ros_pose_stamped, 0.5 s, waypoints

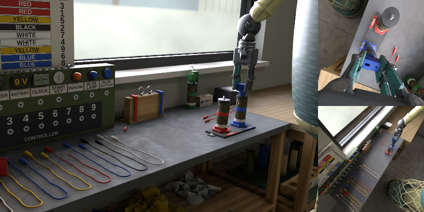R 514 -543 171, 1 0 -100, 100 -3 1, 36. Base. Camera 5 784 423, 54 -80 -24, -82 -57 5
pose: {position: {x: 0.5141, y: -0.5434, z: 0.1713}, orientation: {x: 0.719, y: 0.695, z: 0.004, w: 0.001}}
gripper: {position: 0.0360}
base: {forward: 0.0000, left: 0.0000, turn_left: 0.000}

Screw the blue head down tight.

pose: {position: {x: 0.5123, y: -0.5462, z: 0.1707}, orientation: {x: 0.977, y: 0.214, z: 0.000, w: -0.001}}
gripper: {position: 0.0265}
base: {forward: 0.0001, left: 0.0001, turn_left: 0.000}
